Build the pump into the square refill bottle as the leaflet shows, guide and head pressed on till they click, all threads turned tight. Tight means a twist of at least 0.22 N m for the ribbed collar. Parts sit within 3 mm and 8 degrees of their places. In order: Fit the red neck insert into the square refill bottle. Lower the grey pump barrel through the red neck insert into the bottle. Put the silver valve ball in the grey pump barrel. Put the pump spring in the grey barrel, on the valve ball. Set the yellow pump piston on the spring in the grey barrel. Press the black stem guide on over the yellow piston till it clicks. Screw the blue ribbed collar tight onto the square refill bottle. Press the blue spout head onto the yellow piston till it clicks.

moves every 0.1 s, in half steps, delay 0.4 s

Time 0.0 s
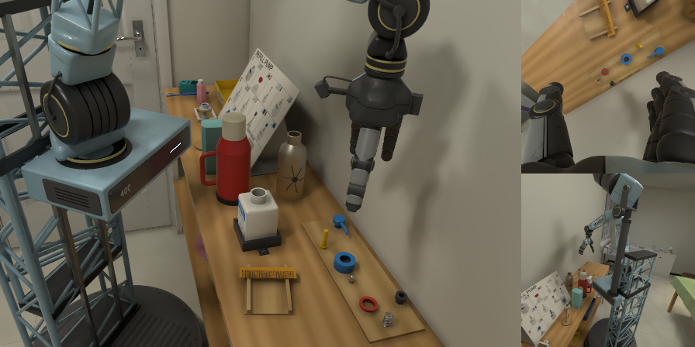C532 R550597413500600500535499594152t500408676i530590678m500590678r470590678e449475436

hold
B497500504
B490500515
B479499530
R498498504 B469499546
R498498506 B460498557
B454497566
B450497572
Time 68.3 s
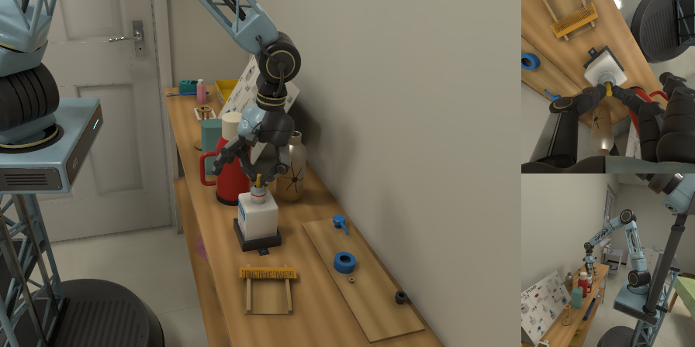C532 R506631460492600503409492541005t500486676i530594676m500514678r470594676e426484445

R500504500t500499500m500499500
R500504500500498500500m500501500
Rt500499500
Rt500499500m500501500
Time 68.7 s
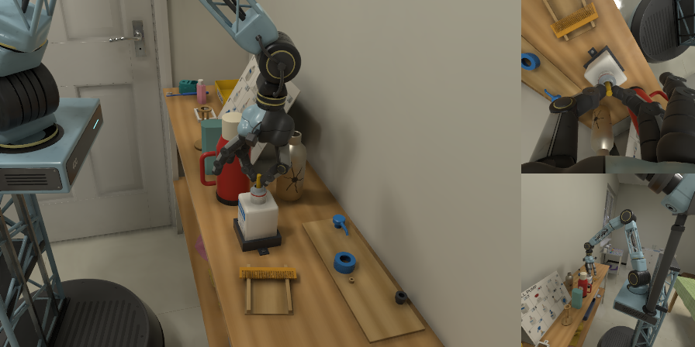C532 R506631460492600503409492541005t500486676i530594676m500514678r470594676e426484445

Rt500498500i500504498m500501500r500504498
Rt500494500i500507497m500505500r500507497
Rt500490500i500518491m500507500r500515492
Rt500493500i500520489m500506500r500521488
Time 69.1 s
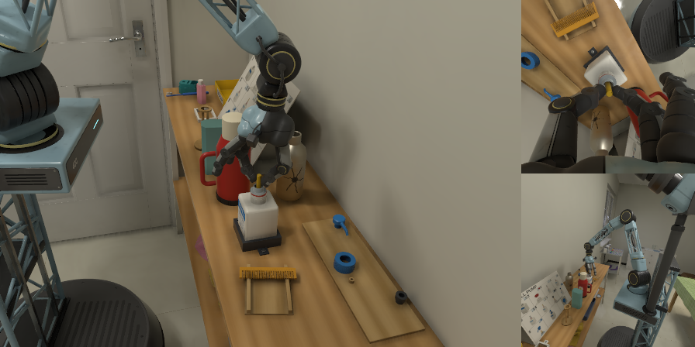C532 R506632460492600503409492540009t500484676i530594676m500516678r470594676e426484445

Ri500519488m500503500r500519488
Ri500512491r500515489
Rr500509493
Ri500505496r500506495
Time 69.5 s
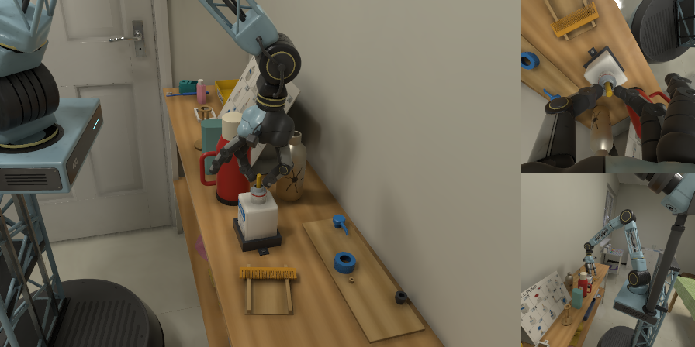C532 R506632460492600503409492540020t500478676i530606671m500521678r470604671e426484445

R500488500t500497500i500504497m500503500
R500466500t500493500m500507500
R512446492503504499500t500490500m500510500
R532438476503510499500t500490500m500510500
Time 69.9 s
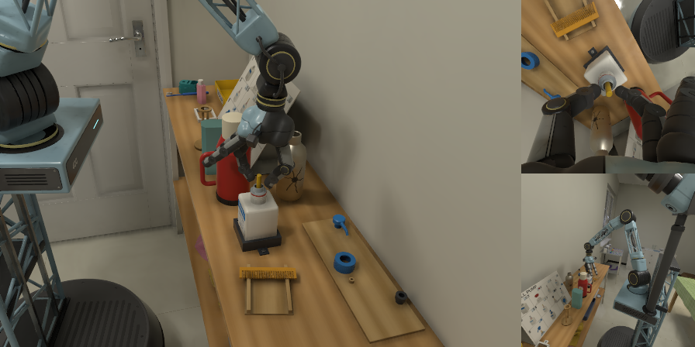C532 R506632460492600503409492540024t500475676i530621660m500522678r470623659e426484445

R559450456507518498500
R583468443507524498500
R595490435510528497500
R598510432508530496500
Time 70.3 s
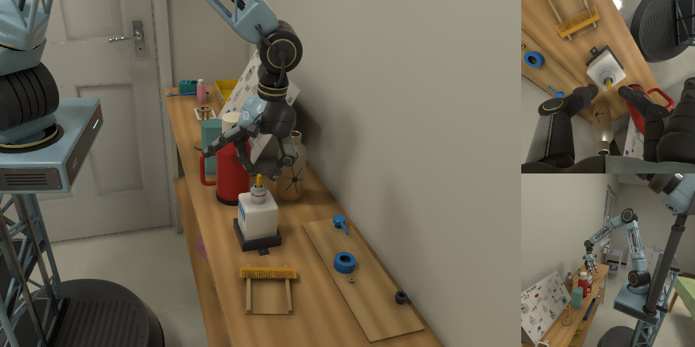C532 R507625459493600504409492541038t500469676i530624657m500530678r470624657e423482446

R593526432508530495500
R593536434508528495500
R592544436507528494500
R591548438507528494500
